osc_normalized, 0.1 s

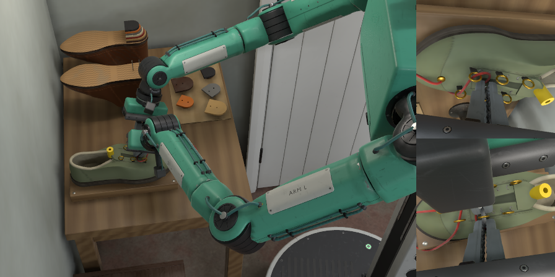R 685 -117 111, 22 46 -86, 91 22 34, 4. L 677 -82 111, 40 -31 -86, 91 21 34, 4. Base. Camera 414 937 1450, 5 -63 -78, -100 -8 0

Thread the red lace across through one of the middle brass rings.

[0.002, 0.002, 0.001, 0.000, 0.000, 0.000, 0.73, 0.000, 0.000, 0.000, 0.000, 0.000, 0.000, 1.00, 0.000, 0.000, 0.000]
